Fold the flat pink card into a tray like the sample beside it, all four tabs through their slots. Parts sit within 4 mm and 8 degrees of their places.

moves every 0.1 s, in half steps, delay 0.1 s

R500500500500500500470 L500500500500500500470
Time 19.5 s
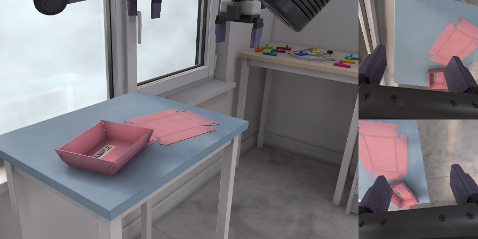C522 R540541493500600500580500440094e550504413 L470532567500600500580500440094e397515546

R492514500500502500500 L515520487500502500500e501496502
R477538501500506500500 L541554467500506500500e508490508
R463556499501508502500 L553578451498508500500e518498500
R459562500501510502500 L553586445499510498500e526512479
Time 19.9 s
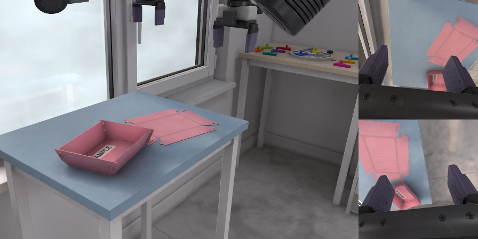C522 R537546493500600500579500438082e548506413 L476540563499600500579500438085e398514546

R457566498502510500500 L549588442499510498500
R457570498502510500500 L541588440499512498500
R455574497502512500500 L532588438499512498500
R451576496501512502500 L524590434499512498500
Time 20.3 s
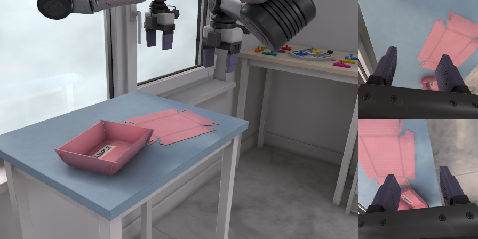C522 R528560493499600501574502432064e542513412 L485558551501600499573499432064e404518540

R450578494501512502500 L514590433499512498500
R450582492502512500500 L504590431499512498500
R449584492502512500500 L490588432499512498500e490534448
R449584490501512502500 L480584431499512498500e481534450
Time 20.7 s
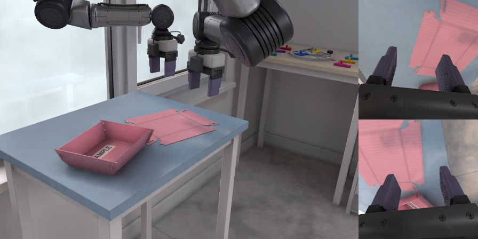C522 R517577492498600502567503426064e533520411 L487577537502600498567497426064e406524531

R455574491501510502500 L474572438499510498500e477526461
R465558493502508500500 L473556452499508498500
R478536497 L480534472
R492516498500502500500 L493514488500502500500
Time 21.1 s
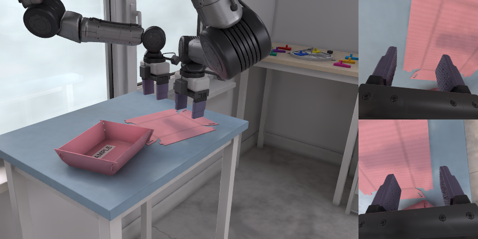C522 R509591490497600503562504422064e524526410 L482591525503600496562495422064e401529522

L500502498
hold
hold
hold
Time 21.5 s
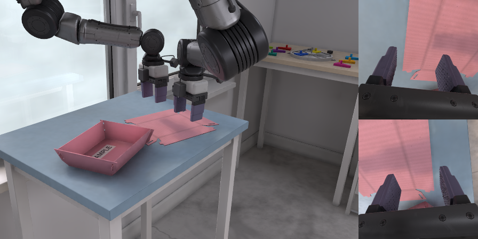C522 R508592490497600503562504421064e523527410 L482592524503600496561495421064e400530521

R500524500 L502526500
R500550500500502500500 L502552500
R499564498 L500564498
R499562498 L500560498
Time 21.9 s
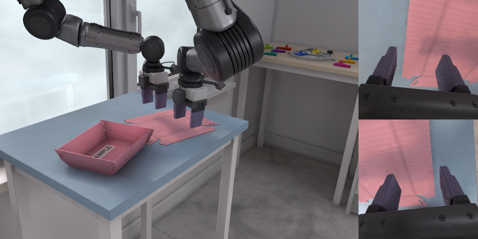C522 R508599490497600503561504421064e521528411 L482599524503600496562495421064e402530520

R500546500 L502546500
R501528502 L500528500
R502514500 L500514500
hold
